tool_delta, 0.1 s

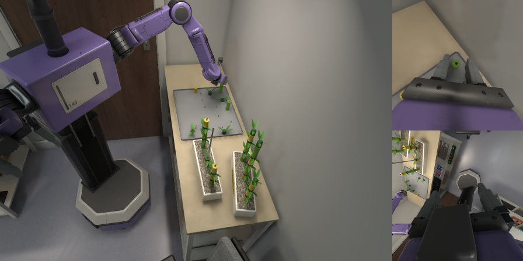R -340 488 307, 27 96 13, -69 28 -66, 94. L 210 910 1136, 41 71 57, 81 0 -58, 40. Base. Camera 1014, 5 77 63, 100 -6 0

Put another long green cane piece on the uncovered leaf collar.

R500501500 L500500510500501499500 B500500500
